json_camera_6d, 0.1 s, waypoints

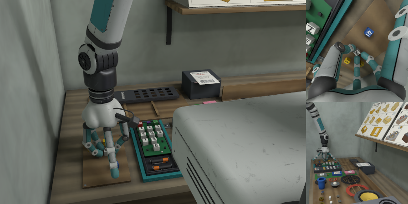R -122 124 734, 0 89 46, -100 0 0, 23, tips 0 -19 147, 113 -37 129, 11 16 147, -11 16 147, -113 -37 129. Base. Camera 1289, 0 -89 -46
{"arm": {"position": [-0.122, 0.124, 0.734], "rotation": [0.001, 0.455, -0.890, -1.000, -0.002, -0.002], "gripper": 0.023, "thumb": [0.000, -0.019, 0.147], "index": [0.113, -0.037, 0.129], "middle": [0.011, 0.016, 0.147], "ring": [-0.011, 0.016, 0.147], "little": [-0.113, -0.037, 0.129]}, "base": [0.000, 0.000, 0.000]}

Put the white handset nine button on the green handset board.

{"arm": {"position": [-0.123, 0.124, 0.734], "rotation": [0.001, 0.455, -0.890, -1.000, -0.002, -0.002], "gripper": 0.001, "thumb": [0.000, -0.013, 0.147], "index": [0.112, -0.036, 0.130], "middle": [0.008, 0.012, 0.147], "ring": [-0.008, 0.011, 0.147], "little": [-0.112, -0.037, 0.130]}, "base": [0.000, 0.000, 0.000]}
